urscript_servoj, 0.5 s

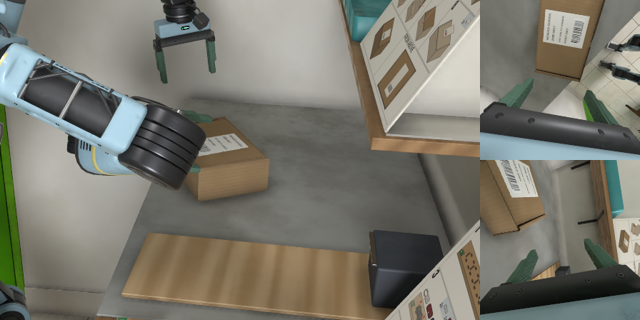R joints 92 41 -118 138 -25 -101 17, 444 -159 153, 98 2 -21, 21 1 98, 90. L joints 118 29 -97 102 89 -83 -17, 502 107 202, 13 0 -99, -99 -1 -13, 100. Torso joints 454. Base. Camera 78 -1292 694, 33 84 -43, 94 -35 4
servoj([1.6116, 0.7141, -2.0681, 2.4012, -0.4365, -1.7604, 0.3043]) # right
rq_move(46) # right
servoj([2.0658, 0.5130, -1.6883, 1.7759, 1.5449, -1.4528, -0.3007]) # left
rq_move(24) # left
set_torso([0.454])
set_base([0.000, 0.000, 0.0000])

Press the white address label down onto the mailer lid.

halt
